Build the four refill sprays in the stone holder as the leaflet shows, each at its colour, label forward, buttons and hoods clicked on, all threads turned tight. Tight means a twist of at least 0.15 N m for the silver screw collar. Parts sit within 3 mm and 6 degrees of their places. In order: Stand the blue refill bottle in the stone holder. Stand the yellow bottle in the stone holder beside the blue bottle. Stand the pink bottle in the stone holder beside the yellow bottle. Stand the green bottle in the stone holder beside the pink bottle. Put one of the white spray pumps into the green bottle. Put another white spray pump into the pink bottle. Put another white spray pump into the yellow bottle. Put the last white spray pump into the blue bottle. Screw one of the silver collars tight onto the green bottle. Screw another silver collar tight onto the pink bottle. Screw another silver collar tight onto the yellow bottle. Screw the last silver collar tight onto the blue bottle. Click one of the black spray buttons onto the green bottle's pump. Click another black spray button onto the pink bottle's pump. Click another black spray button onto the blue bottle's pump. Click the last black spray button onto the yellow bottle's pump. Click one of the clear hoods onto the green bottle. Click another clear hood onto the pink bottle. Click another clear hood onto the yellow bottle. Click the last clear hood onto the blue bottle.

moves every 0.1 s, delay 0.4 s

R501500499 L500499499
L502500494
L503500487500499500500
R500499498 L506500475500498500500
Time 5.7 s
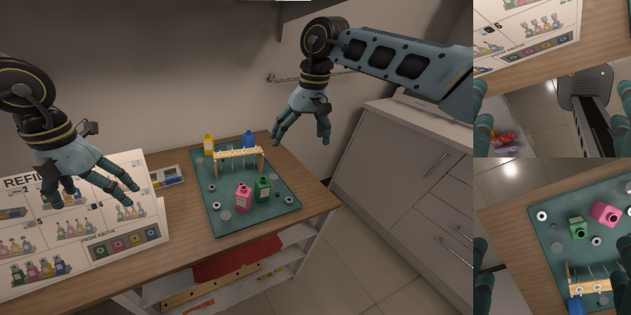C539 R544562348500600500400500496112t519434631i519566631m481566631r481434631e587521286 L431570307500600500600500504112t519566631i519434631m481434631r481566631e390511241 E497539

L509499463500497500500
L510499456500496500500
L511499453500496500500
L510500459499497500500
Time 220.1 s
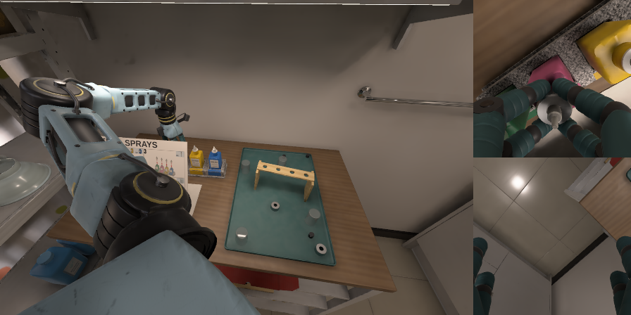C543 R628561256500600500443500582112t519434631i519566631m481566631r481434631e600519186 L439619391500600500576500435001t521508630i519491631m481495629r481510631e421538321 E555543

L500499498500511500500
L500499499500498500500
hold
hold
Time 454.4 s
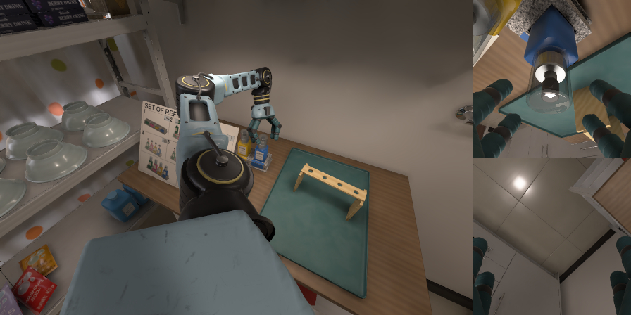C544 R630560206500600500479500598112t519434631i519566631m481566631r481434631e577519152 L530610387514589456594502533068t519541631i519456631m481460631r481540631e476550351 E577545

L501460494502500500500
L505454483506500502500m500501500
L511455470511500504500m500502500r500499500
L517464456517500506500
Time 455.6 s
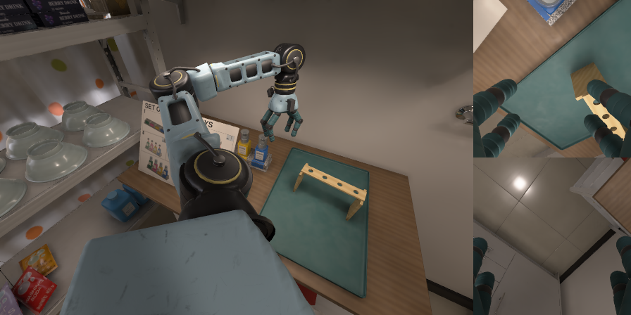C544 R630560206499600500479500598112t519434631i519566631m481566631r481434631e577519152 L539588366503599487594501533062t519539631i519461631m481461631r481540631e466546348 E577545

hold
hold
hold
hold
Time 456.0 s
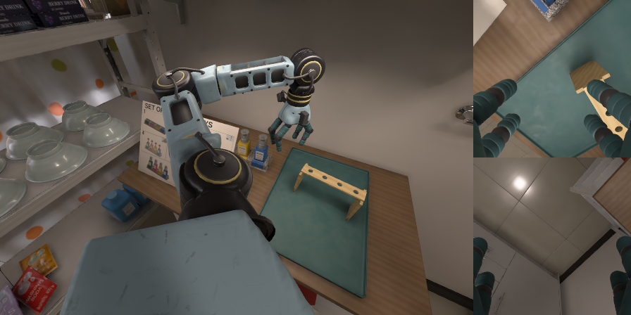C544 R630560206500600500479500598112t519434631i519566631m481566631r481434631e577519152 L542589357500600499594500534062t519539631i519461631m481461631r481540631e467546348 E577545

hold
L499499499
hold
hold
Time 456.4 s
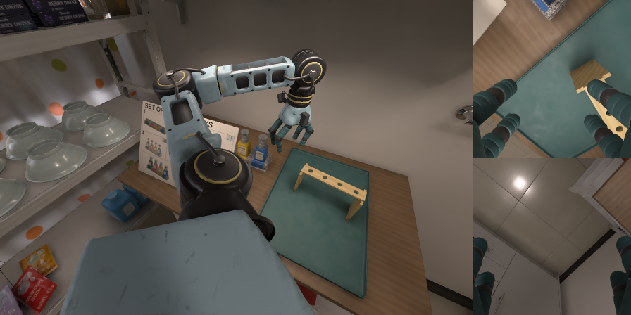C544 R630560206500600500479500598112t519434631i519566631m481566631r481434631e577519152 L543589357500600499594501534062t519539631i519461631m481461631r481540631e467546348 E577545

hold
hold
hold
hold
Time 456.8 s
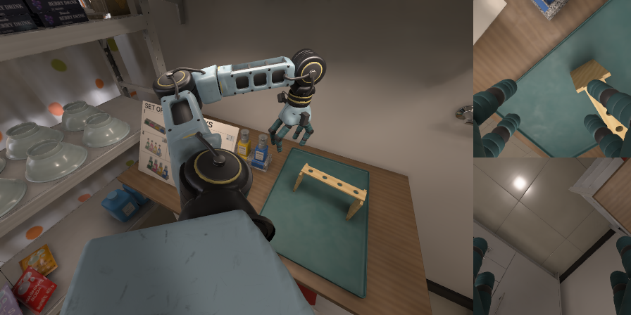C544 R630560206500600500479500598112t519434631i519566631m481566631r481434631e577519152 L543589357500600499594501534062t519539631i519461631m481461631r481540631e467546348 E577545

done
